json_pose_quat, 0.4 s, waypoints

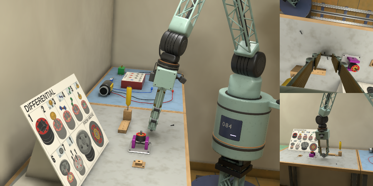R 720 -80 63, 9 -13 -99, 82 58 0, 50. Base. Camera 1839 758 584, -74 -61 -28, -65 76 7
{"arm": {"position": [0.720, -0.080, 0.063], "rotation": [0.071, 0.458, 0.886, -0.035], "gripper": 0.050}, "base": [0.000, 0.000, 0.000]}

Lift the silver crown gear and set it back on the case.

{"arm": {"position": [0.719, -0.076, 0.074], "rotation": [0.157, 0.447, 0.877, -0.079], "gripper": 0.041}}
